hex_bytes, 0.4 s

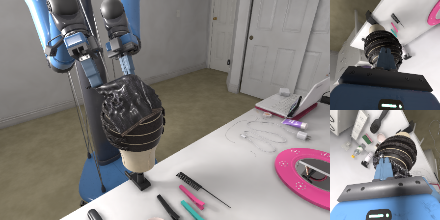R -194 183 531, 36 84 -39, -7 45 89, 2. L -120 202 642, 24 85 -46, 92 -36 -19, 2. Camera 1297, -1 46 89, 100 3 0

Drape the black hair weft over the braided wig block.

81381D835800800800F7B8307E287A800800800F7C
